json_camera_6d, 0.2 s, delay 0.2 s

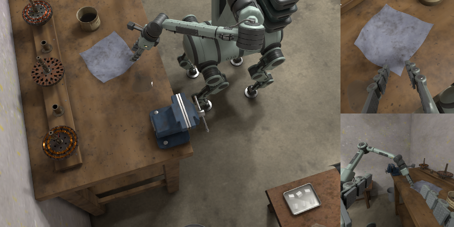R -37 -665 1371, 1 94 -34, -97 9 23, 116. L -154 -260 1434, -47 31 83, 11 -91 40, 42. Camera 2126, -2 -40 -91
{"right": {"position": [-0.037, -0.665, 1.371], "rotation": [-0.252, -0.326, -0.911, -0.968, 0.094, 0.234], "gripper": 0.116}, "left": {"position": [-0.154, -0.260, 1.434], "rotation": [-0.876, -0.280, -0.393, 0.110, -0.909, 0.403], "gripper": 0.042}}

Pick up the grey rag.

{"right": {"position": [-0.037, -0.665, 1.371], "rotation": [-0.252, -0.326, -0.911, -0.968, 0.094, 0.234], "gripper": 0.116}, "left": {"position": [-0.162, -0.252, 1.456], "rotation": [-0.874, -0.281, -0.396, 0.109, -0.909, 0.403], "gripper": 0.042}}
